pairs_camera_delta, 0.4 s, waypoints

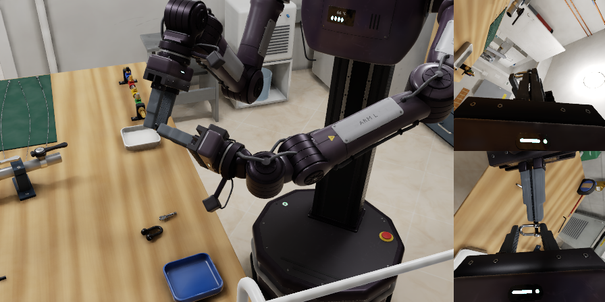R -136 -55 947, -28 95 9, -31 0 -95, 39. L -115 -37 927, -88 -38 29, -17 -32 -93, 2. Camera 665, 1 -82 -58

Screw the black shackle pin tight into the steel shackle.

R: position x=-1 y=+0 z=+0 rotation rx=+0.0 ry=+0.4 rz=+0.3 grip=-38 | L: position x=+0 y=+0 z=-1 rotation rx=-48.1 ry=-21.1 rz=+16.2 grip=-2
